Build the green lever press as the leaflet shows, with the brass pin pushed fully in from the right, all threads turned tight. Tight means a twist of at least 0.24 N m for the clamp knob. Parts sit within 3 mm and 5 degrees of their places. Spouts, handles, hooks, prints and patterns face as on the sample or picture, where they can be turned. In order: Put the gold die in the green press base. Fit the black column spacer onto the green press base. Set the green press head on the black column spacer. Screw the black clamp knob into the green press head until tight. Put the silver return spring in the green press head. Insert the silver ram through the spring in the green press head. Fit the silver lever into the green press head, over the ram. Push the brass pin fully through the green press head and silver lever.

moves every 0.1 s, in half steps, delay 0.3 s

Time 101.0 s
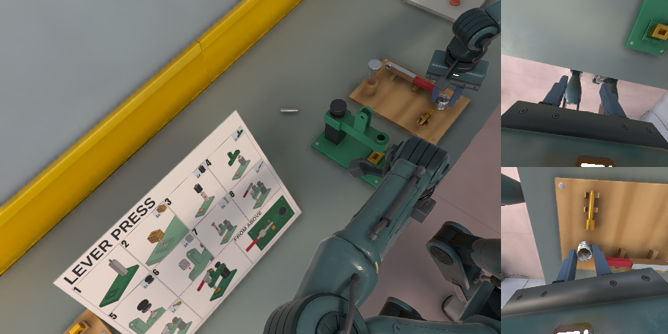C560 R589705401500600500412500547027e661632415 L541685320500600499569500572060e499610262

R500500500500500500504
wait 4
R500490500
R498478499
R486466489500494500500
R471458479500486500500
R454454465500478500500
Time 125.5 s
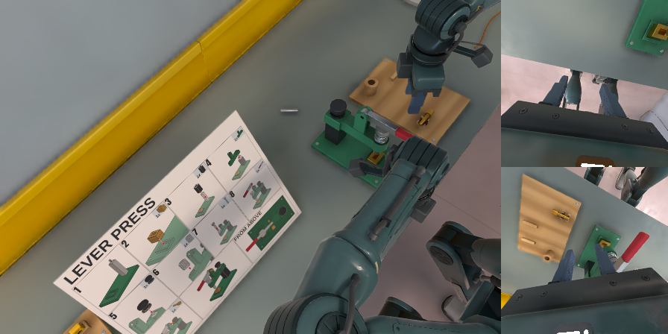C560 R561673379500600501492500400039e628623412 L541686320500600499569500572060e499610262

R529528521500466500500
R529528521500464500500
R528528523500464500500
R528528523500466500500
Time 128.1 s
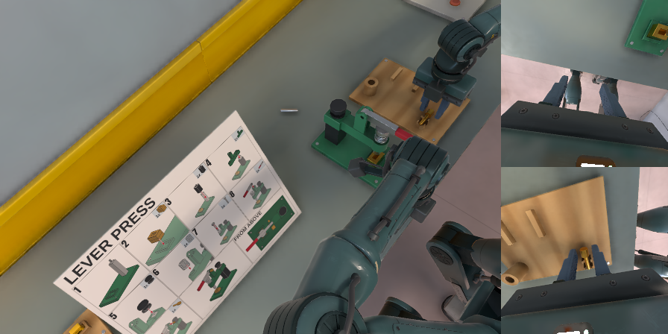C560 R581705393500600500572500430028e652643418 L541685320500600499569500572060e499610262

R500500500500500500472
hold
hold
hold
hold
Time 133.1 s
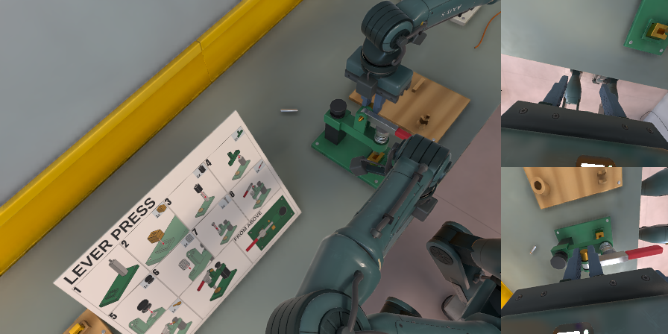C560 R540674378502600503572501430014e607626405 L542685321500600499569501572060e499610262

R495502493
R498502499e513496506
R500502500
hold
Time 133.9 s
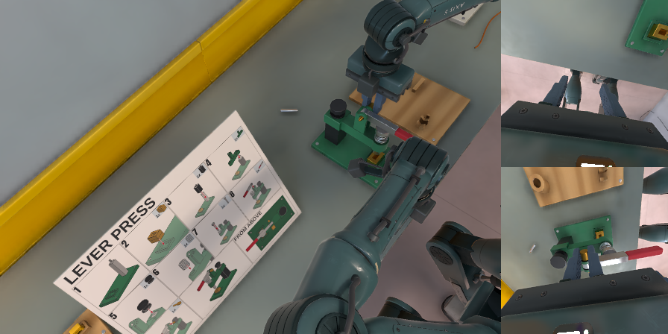C560 R540674378500600501572501431014e609626406 L541685320500600499569500572060e499610262

hold
hold
hold
R502490504
R506476508500500500540
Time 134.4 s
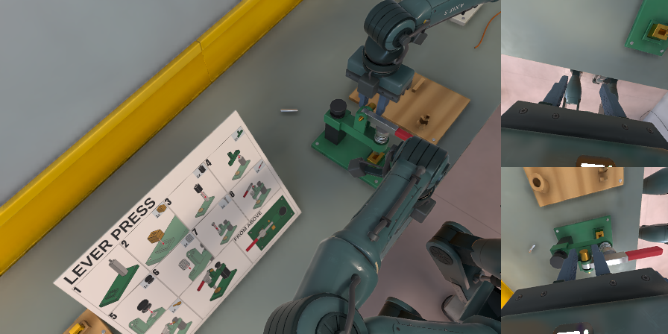C560 R540674378500600501573501431028e609626406 L541685320500600499569500572060e499610262

R514456514500500500540
R519442521500500500538
R525440526
R527442530
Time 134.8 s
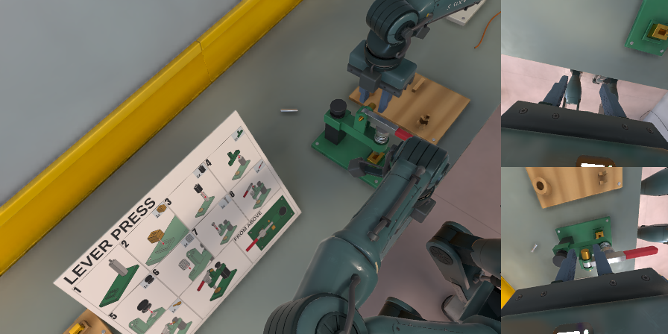C560 R541670379500600501573501431037e610625406 L541685320500600499569500572060e499610262

R522458523
R514474514
R508490506
hold
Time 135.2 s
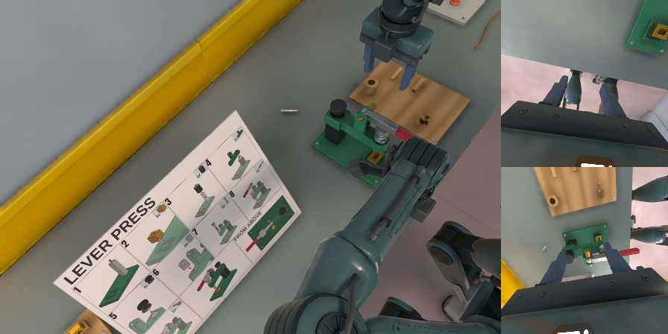C560 R547657385500600501573501431070e616620407 L541685320500600499569500572060e499610262

hold
hold
hold
hold
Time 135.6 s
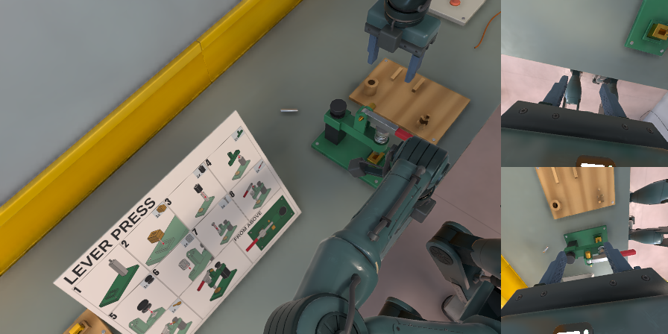C560 R548655386500600501573501431070e618619407 L541685320500600499569500572060e499610262

hold
hold
hold
hold
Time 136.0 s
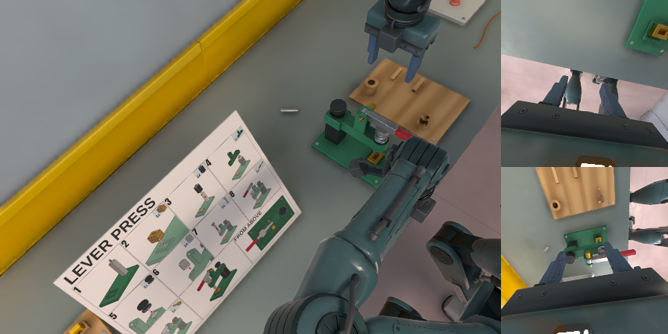C560 R548655386500600501573501431070e618619407 L541685320500600499569500572060e499610262

hold
hold
hold
hold
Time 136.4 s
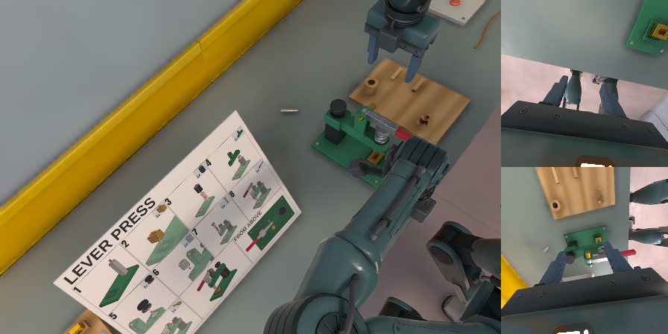C560 R548655386500600501573501431070e618619407 L541685320500600499569500572060e499610262

done
